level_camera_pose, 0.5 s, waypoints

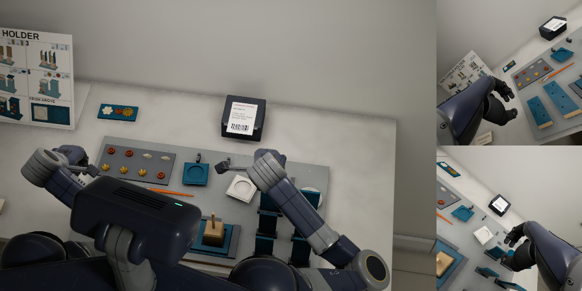R 83 1394 896, 0 100 0, 12 0 99, 22, tips 15 28 124, 24 65 125, 6 65 125, -10 40 66, -21 39 60. L -374 1396 911, 1 100 0, -12 0 -99, 22, tips 15 -28 125, 23 -65 125, 6 -65 125, -10 -40 67, -21 -39 60. Base. Camera 1621, -1 81 58, 100 2 0
R521849474500600500512500599022t500500500i500500500m500500500r500500500l500500500 L406849478501600500488500401022t500500500i500500500m500500500r500500500l500500500 B500500500

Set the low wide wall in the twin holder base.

R521848473500600500512500599022 L407849477501600500488500401022 B535507466
